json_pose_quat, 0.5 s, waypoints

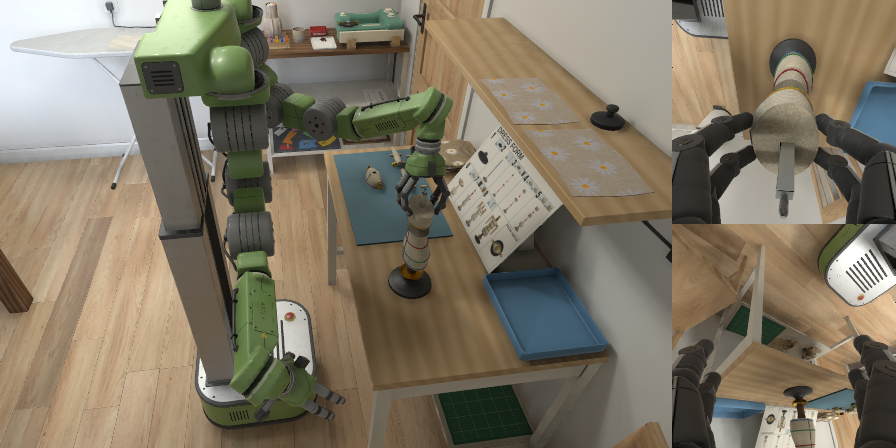R 178 -568 121, 36 37 -86, -64 76 6, 126, tips 18 -74 147, 18 74 147, -18 74 147, -18 -74 147. L 501 -214 288, -5 -25 -97, 100 3 -6, 55, tips 19 35 146, 18 -36 147, -18 -34 147, -18 35 147. Base. Camera 154 -1090 1049, 11 74 -67, 99 -14 1
{"right": {"position": [0.178, -0.568, 0.121], "rotation": [0.239, -0.323, 0.908, 0.118], "gripper": 0.126, "thumb": [0.018, -0.074, 0.147], "index": [0.018, 0.074, 0.147], "middle": [-0.018, 0.074, 0.147], "ring": [-0.018, -0.074, 0.147]}, "left": {"position": [0.501, -0.214, 0.288], "rotation": [0.067, 0.688, 0.714, -0.108], "gripper": 0.055, "thumb": [0.019, 0.035, 0.146], "index": [0.018, -0.036, 0.147], "middle": [-0.018, -0.034, 0.147], "ring": [-0.018, 0.035, 0.147]}, "base": [0.000, 0.000, 0.000]}

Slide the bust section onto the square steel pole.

{"left": {"position": [0.502, -0.214, 0.261], "rotation": [0.069, 0.688, 0.714, -0.107], "gripper": 0.057, "thumb": [0.019, 0.037, 0.146], "index": [0.018, -0.037, 0.147], "middle": [-0.018, -0.036, 0.147], "ring": [-0.018, 0.037, 0.147]}}
